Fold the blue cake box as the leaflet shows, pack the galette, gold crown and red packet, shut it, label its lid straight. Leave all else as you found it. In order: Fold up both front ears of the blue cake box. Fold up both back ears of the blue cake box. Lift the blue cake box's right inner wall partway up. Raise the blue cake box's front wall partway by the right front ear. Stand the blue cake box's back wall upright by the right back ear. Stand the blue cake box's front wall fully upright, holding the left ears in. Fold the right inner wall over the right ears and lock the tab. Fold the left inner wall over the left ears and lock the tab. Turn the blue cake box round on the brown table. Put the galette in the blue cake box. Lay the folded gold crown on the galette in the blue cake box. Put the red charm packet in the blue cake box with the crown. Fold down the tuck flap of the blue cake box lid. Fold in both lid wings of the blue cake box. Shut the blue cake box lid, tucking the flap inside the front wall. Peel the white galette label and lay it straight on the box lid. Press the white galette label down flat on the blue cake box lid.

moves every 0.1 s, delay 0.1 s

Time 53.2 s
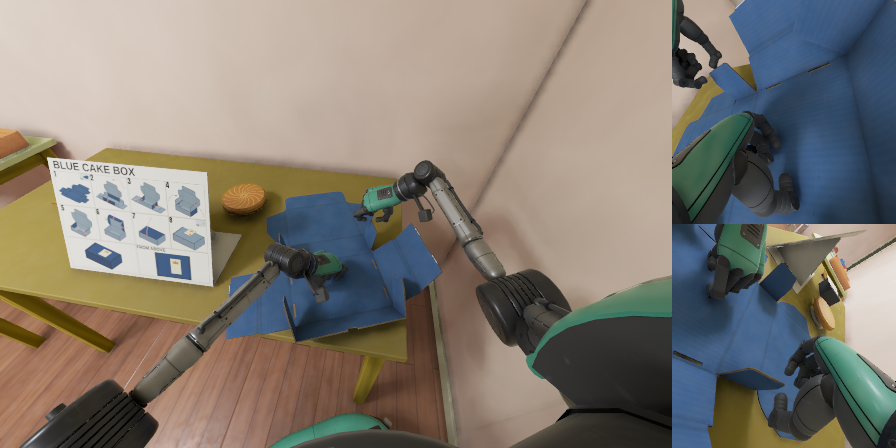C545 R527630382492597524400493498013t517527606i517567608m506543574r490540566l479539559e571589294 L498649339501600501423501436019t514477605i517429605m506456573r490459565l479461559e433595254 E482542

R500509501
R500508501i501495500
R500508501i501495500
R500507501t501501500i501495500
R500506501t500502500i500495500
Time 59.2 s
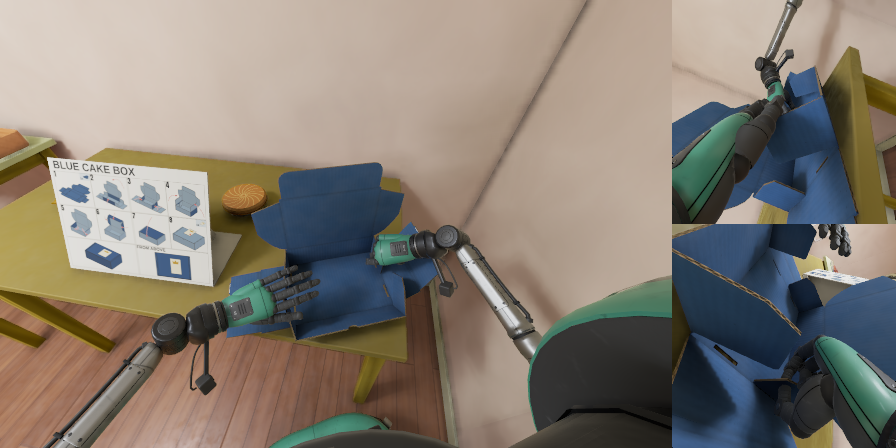C545 R532641353488587548401493488000t516539606i520553607m506545563r490543556l478542551e586601257 L471635321539571559416553492029t556396574i527356597m504347602r482355597l460377585e408598215 E482542

L500520520475500495500t501501501
L501521514475500495500
L502520508476500495500t502502503
L502519501477500496500
L502516498480500497500
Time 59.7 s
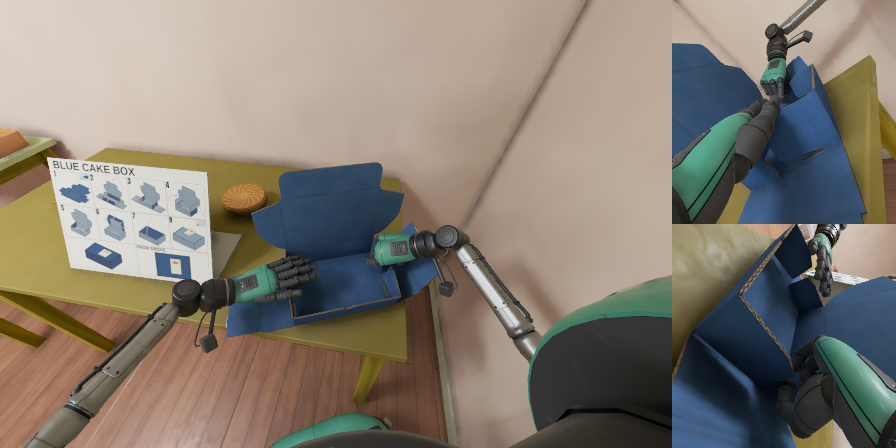C545 R532641353488587548401493488000t516539606i520553607m506545563r490543556l478542551e586601257 L472644328548584524422554468028t553394573i527356597m504347602r482355597l460377585e411596233 E482542

L501512497488500499500t503503503
hold
Lt503503503l499501501
Lt504503503
R501504501t505514492i502488493 Ll498502502
R501501502t501504498i500496498 Lt504503503
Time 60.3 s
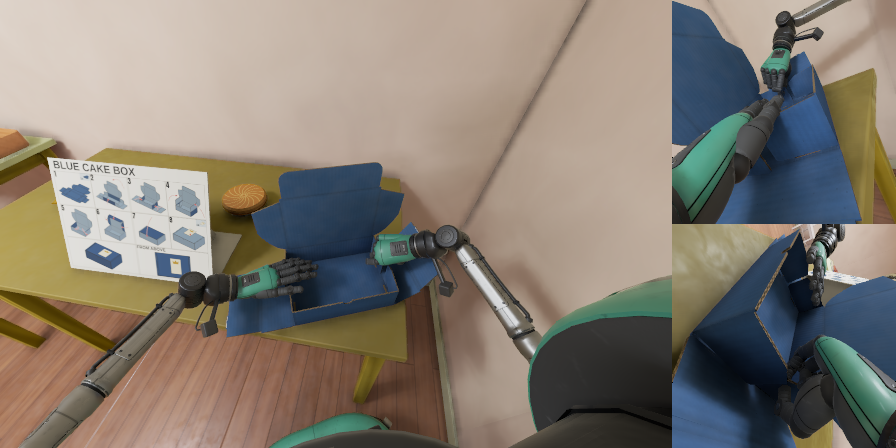C545 R532641353488587548401493488000t516539606i520553607m506545563r490543556l478542551e585601257 L472646328551585508424550459029t555396574i527356597m504347602r482355597l461376584e412595239 E482542

R501497504t500499500i500501500 Lt504504503
R500493505500500500500t500498500
R499487505t500498500i500502500 Ll499502502
R499477503t500497500i500503500 Lt502502502
R500467501t500494500i499508500m500499502r500499502l500499501 Lt501501501
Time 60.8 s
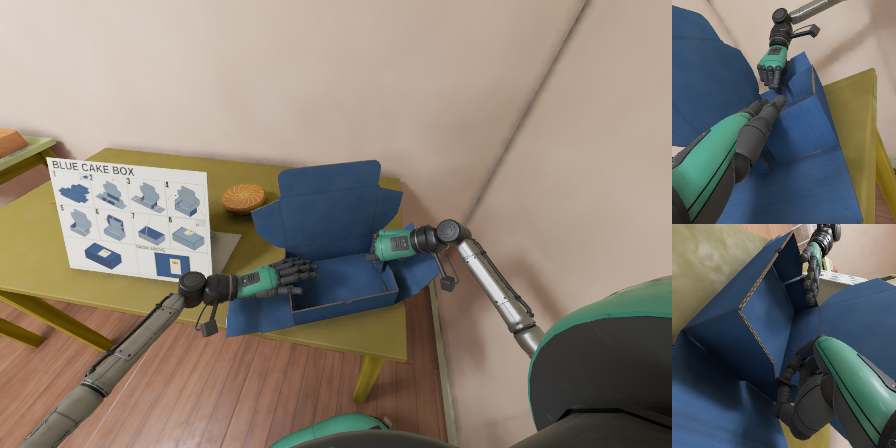C545 R531636354488587548401493488000t516536606i519554607m506545563r490543556l478542551e586600258 L472646328551585508424550459031t558398575i527356597m504347602r482355597l460377584e412595238 E482542

R500462500t500491501i498512500m500499505r500499504 Lt501501501l499502503
R503462501498500501500i498510501m500500506l501498505
R516465502492498502500t501495500m500500506r500499506l501499504 Ll500502503
R532468503486497503500m500500505 Lt502502501
R547473503480496505500i500501500m500499505r500501503l500500502 Ll500503503
